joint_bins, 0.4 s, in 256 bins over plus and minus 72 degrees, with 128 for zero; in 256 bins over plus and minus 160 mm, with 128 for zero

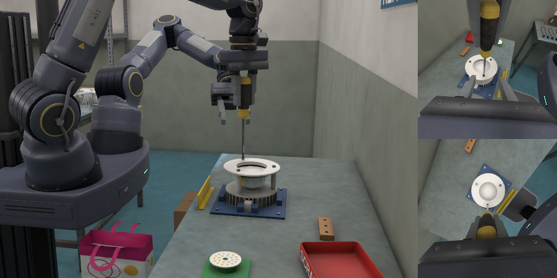R joints -51 41 -14 79 -8 74 95, 432 67 244, 2 -2 -100, -80 -61 0, 29. L joints 74 45 79 122 -17 35 -69, 404 130 183, 22 -79 -57, -96 -27 0, 52. Torso joints 505. Base. Camera 543 -1013 415, -17 95 -24, 98 18 0

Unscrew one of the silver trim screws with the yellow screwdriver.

142 126 149 129 116 128 45 0 128 128 128 128 128 128 128 121 128 128 128 128
